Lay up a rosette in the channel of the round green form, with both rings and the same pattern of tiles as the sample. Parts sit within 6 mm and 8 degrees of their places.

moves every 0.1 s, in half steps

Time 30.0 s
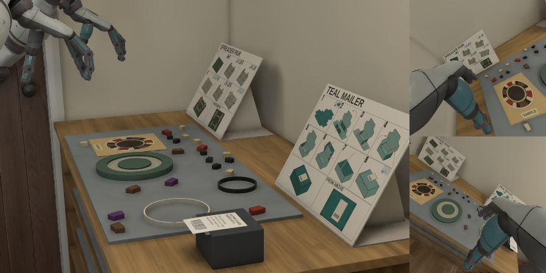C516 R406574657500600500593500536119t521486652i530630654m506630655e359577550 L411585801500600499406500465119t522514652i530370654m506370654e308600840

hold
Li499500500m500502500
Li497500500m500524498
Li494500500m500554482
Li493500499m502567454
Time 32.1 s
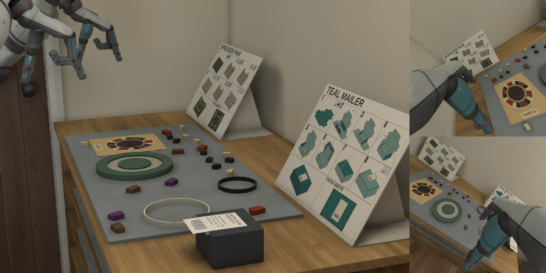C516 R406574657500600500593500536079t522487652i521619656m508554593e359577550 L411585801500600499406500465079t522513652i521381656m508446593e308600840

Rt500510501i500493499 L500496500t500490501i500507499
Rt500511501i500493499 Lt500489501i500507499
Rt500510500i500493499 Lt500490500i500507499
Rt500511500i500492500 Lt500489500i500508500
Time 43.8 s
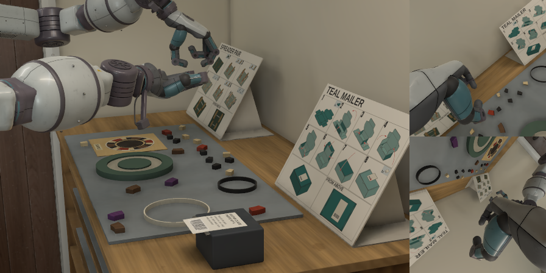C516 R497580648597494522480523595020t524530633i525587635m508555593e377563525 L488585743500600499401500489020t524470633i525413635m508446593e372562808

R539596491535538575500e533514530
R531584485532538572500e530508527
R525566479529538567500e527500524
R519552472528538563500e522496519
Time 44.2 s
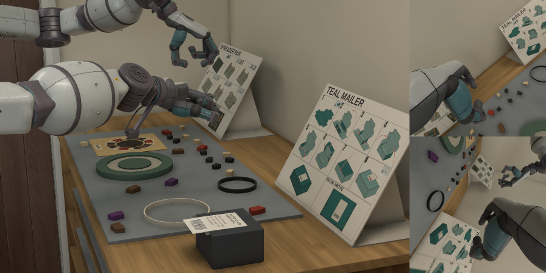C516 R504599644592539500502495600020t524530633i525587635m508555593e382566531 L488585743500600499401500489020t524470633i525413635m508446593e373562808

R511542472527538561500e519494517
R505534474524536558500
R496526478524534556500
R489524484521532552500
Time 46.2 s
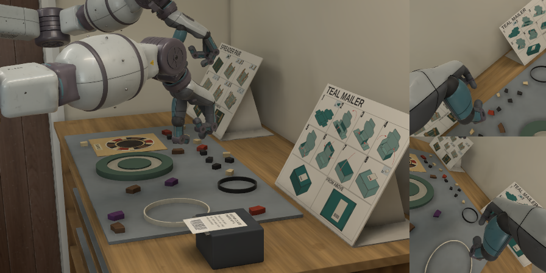C516 R488613639500600500569500572020t524530633i525587635m508555593e391562539 L488585743500600499401500489020t524470633i525413635m508446593e373562808

R500542500t500502500i500499500 L506542515500514500500
R501592502t500506498i501494498m500500498 L510584530500526500500
R503626503t500502500i500498500m501500500e494546510 L516612541500536500500
R503630503t500501500i500498500m500499500e495546512 L518632549500542500500
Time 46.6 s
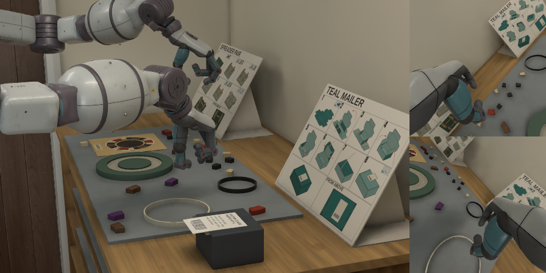C516 R488633639499600500569501572014t524534633i526582634m509554592e391568540 L491603749499600500400499509020t524470633i525413635m508446593e368567810

R502602499t500505499i501494499m500500498e494536510 L520636549500544500500
R502566499t499500500i500500501m500500501 L517642547499544498500
R499542498t500502499i500497499m500501500 L515650546499542498500
R498522501t500498501i500503501m500500502 L511638540500536500500
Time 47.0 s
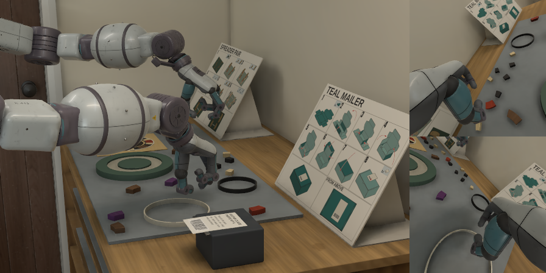C516 R488645639500600500569500572011t524536632i526580634m509555592e390574542 L494632758500600500407499537020t524470633i525413635m508446593e364577809

L513604534499530498500e503530482
Ri500502501 L510564522499520498500
R499500498 L504540513499512498500
L499520504500506500500
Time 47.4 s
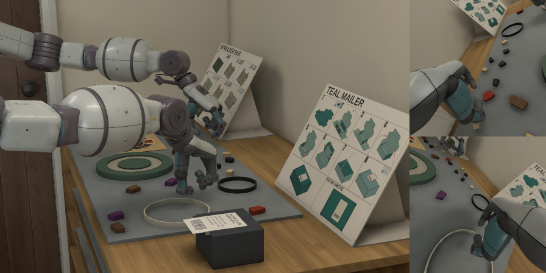C516 R489646639500600500569500572013t524535633i526582635m509554593e390574542 L496644762500600500413500549020t524470633i525413635m508446593e365581806

hold
hold
hold
L500502500
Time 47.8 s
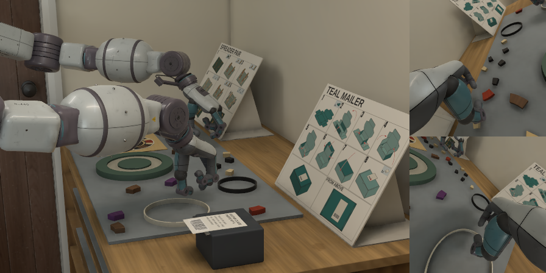C516 R488646639500600500569500572013t524535633i526582635m509554593e390574542 L496644762500600500413500550020t524470633i525413635m508446593e365582806

hold
R500502500 L499502498
R504510501 L494512487500498500500
R507522502 L489524474500496500500
R507526502 L489528474500496500500
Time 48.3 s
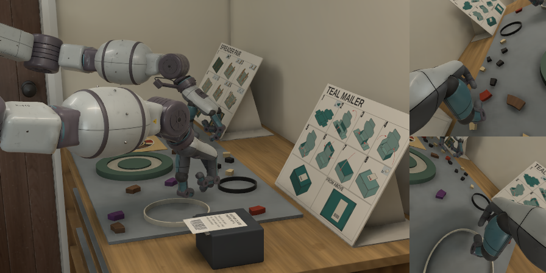C516 R489647639500600500569500572013t524535633i526582635m509554593e390575543 L495647760500600500412500548020t524470633i525413635m508446593e365583806

R506522500 L493522481500496500500
R506512498 L495516491
R502510499502500499500 L496514495
hold
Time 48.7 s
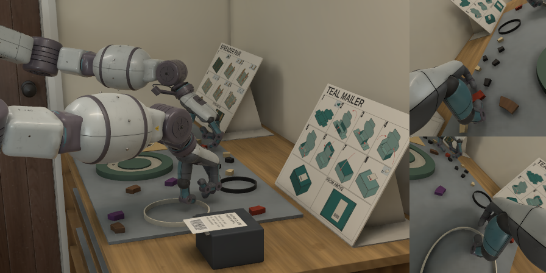C516 R490651639500600500569500572013t524535633i526582635m509554593e390577544 L494651757500600500412500547020t524470633i525413635m508446593e364585805

hold
hold
hold
hold
R498502501
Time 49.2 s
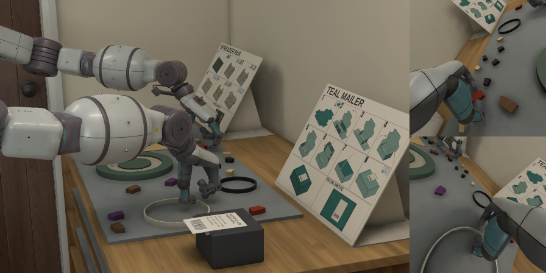C516 R490651639500600501569500572013t524535633i526582635m509554593e390577544 L494651757500600500412500547020t524470633i525413635m508446593e364585805

R498506501498500501500
R498510501
R500510500
R500510500
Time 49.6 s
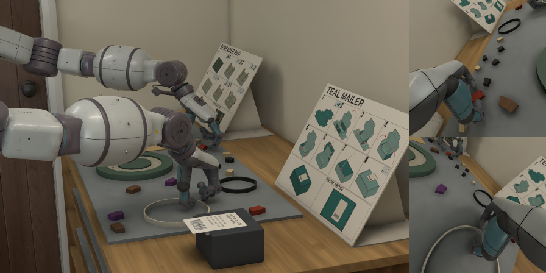C516 R490653639500600500569500572013t524535633i526582635m509554593e390578544 L494651757500600500412500547020t524470633i525413635m508446593e364585805

R500510500
R500510500
R500510500
R500510500
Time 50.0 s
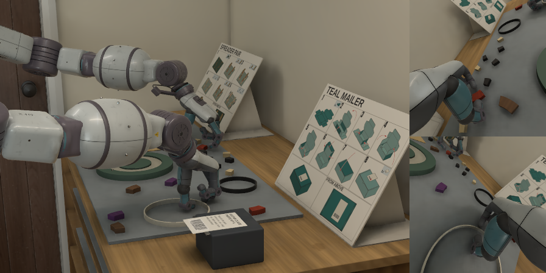C516 R490654639500600500569500572013t524535633i526582635m509554593e390579545 L494651757500600500412500547020t524470633i525413635m508446593e364585805

R500500500
Ri499501501
hold
hold
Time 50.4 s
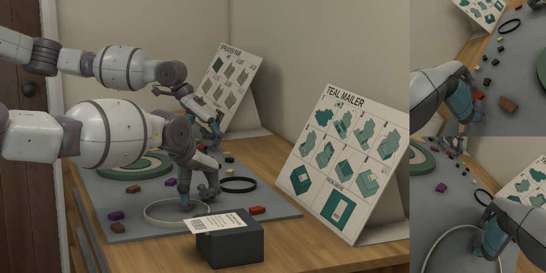C516 R490654639500600500569500572013t524534633i526582635m509554593e390579545 L494651757500600500412500547020t524470633i525413635m508446593e364585805

hold
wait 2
L500502500
Ri499501501 L500506500
L500510500
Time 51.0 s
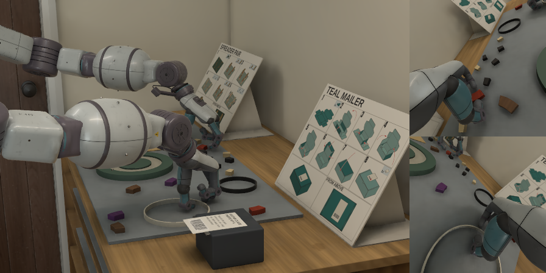C516 R490654639500600500569500572013t524534633i526582635m509554593e390579545 L493651757500600500412500547020t524470633i525413635m508446593e364585805

L502512499
L502510499
L500510500
L500510500
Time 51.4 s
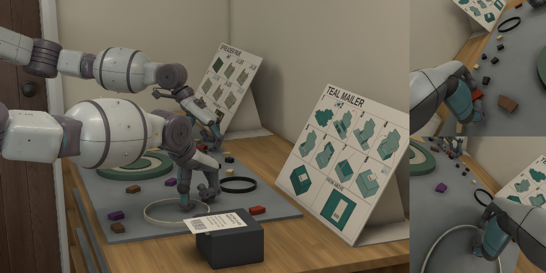C516 R490654639500600500569500572013t524534633i526582636m509554593e390579545 L494653757500600500412500547020t524470633i525413634m508446593e364586805

L500512500
R500500500i500501500 L500500500i500500501
hold
hold
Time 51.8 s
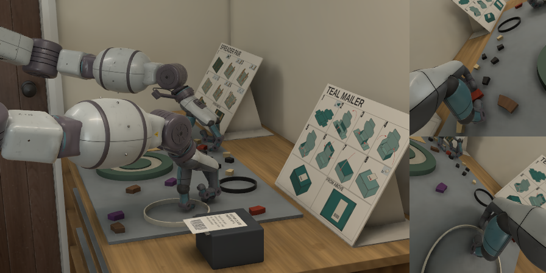C516 R490654639500600500569500572014t524534633i526583635m509554593e390579545 L494653757500600500412500547020t524470633i525414635m508446593e364586804

Li500500501
hold
Li499499501
Rt500503500i500497500 L498498501t500496500i500503500
R502498501t500505500i501495500 L498492501t500499500i500501500
R502496501 L498486501t500497499i500503499m500500498
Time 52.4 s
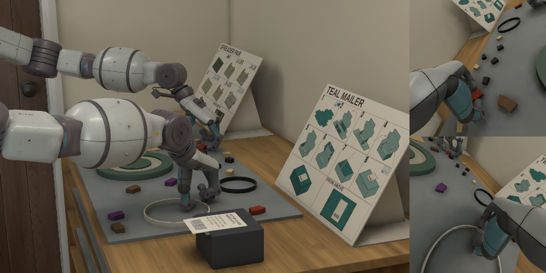C516 R490654639500600500569500572009t524537633i526579635m509554593e390579545 L493652757500600500412500547018t524468633i525415635m508446593e364586805

Ri501495500 L498486501t501495498i501505498m500501496
Ri500495500 L498492501t500501500i500501500m500500501
Rt500501500i500495500 L500498500t500500501m500500502
Rt500502500i501495500 Lt500501501i500500501m500500501
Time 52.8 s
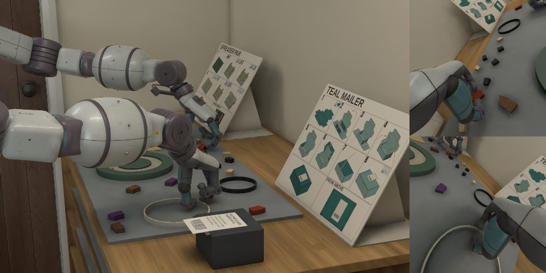C516 R490654639500600500569500572004t524540633i527574636m509554593e390578545 L493651757500600500412500547016t524467633i526417635m508446593e363585805

R500500500t500503500i501495500 Lt500500501m500500501
Rt500504500i501495500 Lt500500499i500501500
Rt500504500i500495500 Lt500499500
Rt500504500i500495500
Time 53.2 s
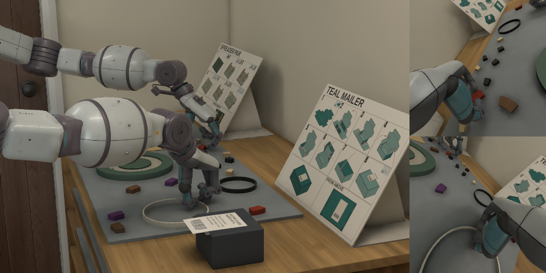C516 R490654639500600500569500572000t524544634i528568636m509554593e390578545 L493650757500600500412500547014t524467633i526418635m508446593e364585805

Rt500504500
Rt500504500
Rt500500499
R500492500t500501498i501497498m500500499
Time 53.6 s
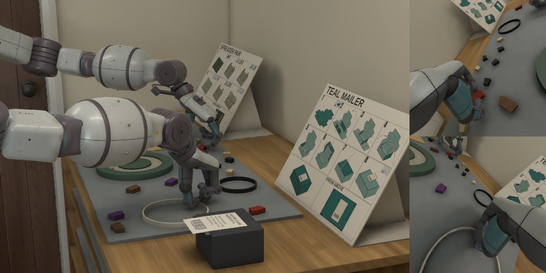C516 R490653639500600500569500572000t524546634i528566636m509554593e390578545 L493650757500600500412500547014t524466633i526418635m508446593e364585805

R500476500t500503497i501495497m500499496
R496458509501502498500t501505498i501494497
R491448527502506499500m500500496
R479446558500514500500t501505498m500500496
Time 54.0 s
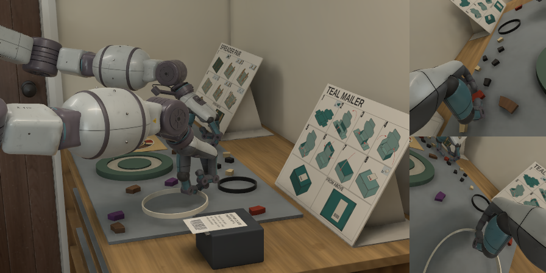C516 R489645642500600501571499570000t524546633i528564635m509554589e390576544 L493650757500600500412500547014t524466633i526418635m508446593e364585805

R468444594498524501500t501506498m500500496
R459452623500530500500i501495497m500500496e534504547
R456464633500532500500m500500496e540516564
R456480633500532500500e542526576
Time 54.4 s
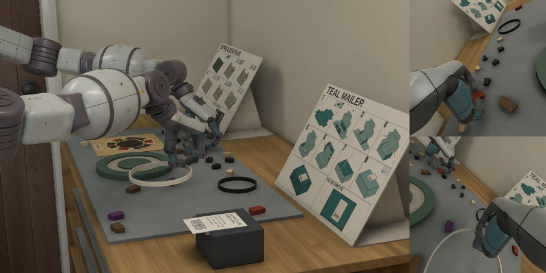C516 R481636666500600500584500554000t524547633i528564636m509554583e396577552 L493650758500600500412500547014t524466633i526418635m508446593e364585805

R455494631500534500500m500500496e541536588
R456498628500534500500e538536600
R456498628499532498500e537534610
R455502631499532498500m500501498e535534619
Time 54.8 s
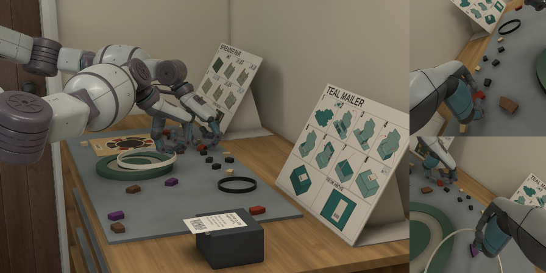C516 R473635691501600501594499534000t524547633i528564636m509554580e404584571 L494650757500600500412500547014t524466633i526418635m508446593e364585805

R453512631500532500500e531538628
R459518621498530501500e522536625
R467522600498524501500e512528611
R475522573499518498500e504522584
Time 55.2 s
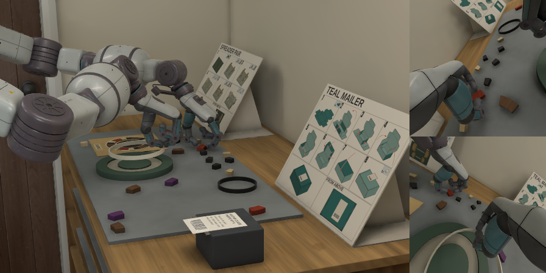C516 R465639714500600500599500515000t524547633i528564636m509555579e409591595 L493650758500600500412500547014t524466633i526418635m508446593e364585805

R483520544499512498500
R490514524500506500500
R498506509500502500500
L500498500
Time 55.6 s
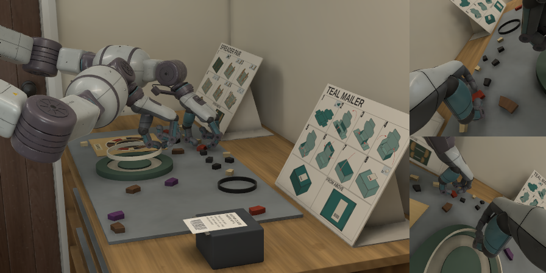C516 R463641718501600500599499511000t524547633i528564636m509555579e409593602 L493650757500600500412500547014t524466633i526418635m508446593e364585805

hold
R498500501500500500500
R500500500500502500500
R501510496494510500500
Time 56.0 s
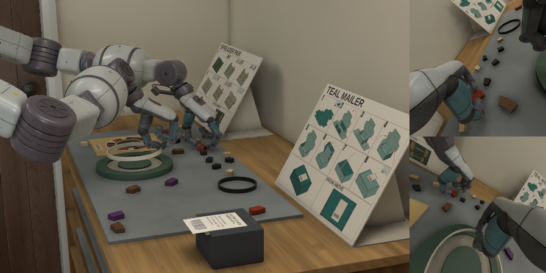C516 R463641718501600500600499510000t524547633i528564636m509555579e409593603 L493650757500600500412500547014t524466633i526418635m508446593e363585805

R502522491485516500500
R500524494488514501500
R503516495492508500500
R501508498
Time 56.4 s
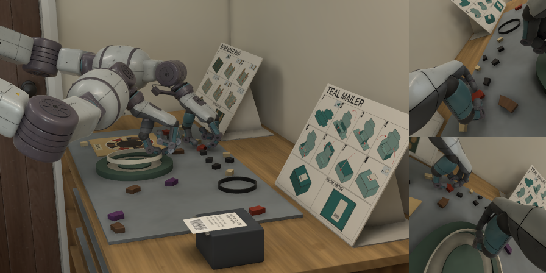C516 R464645717501600493600499502000t524547633i528564636m509555579e409594607 L493651758500600500412500547014t524466633i526418635m508446593e363585805

hold
hold
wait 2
R500502500
R500504500499498502500
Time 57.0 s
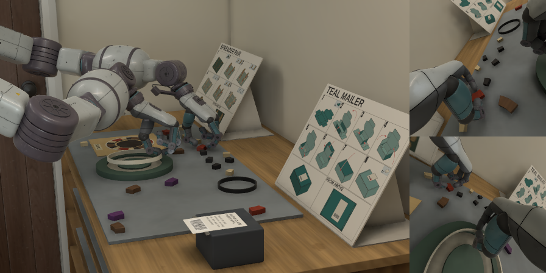C516 R464645717501600492600499502000t524547633i528564636m509555579e409594607 L493651757500600500412500547014t524466633i526418635m508446593e363585805

R500506500
R500508500
R498508501
R494506500
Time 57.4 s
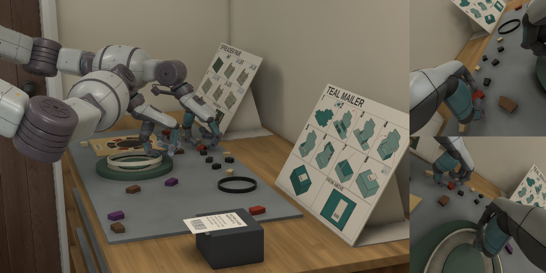C516 R463647716500600492600501502000t524547633i528564636m509555579e408595608 L493651757500600500412500547014t524466633i526418635m508446593e364585805

R494504500
R498506499499500504500
R502510499500500506500
R502510501500500506500
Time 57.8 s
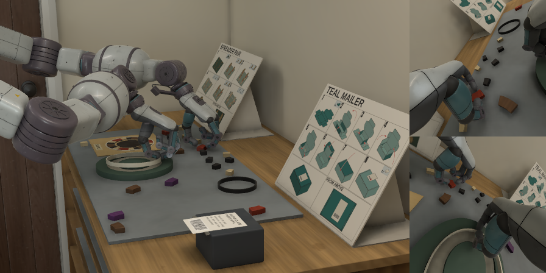C516 R463648716498600491600503503000t524547633i528564636m509555579e408595608 L493650757500600500412500547014t524466633i526418635m508446593e363585805

R502508501499500504500e503496503
Re504494501
hold
hold
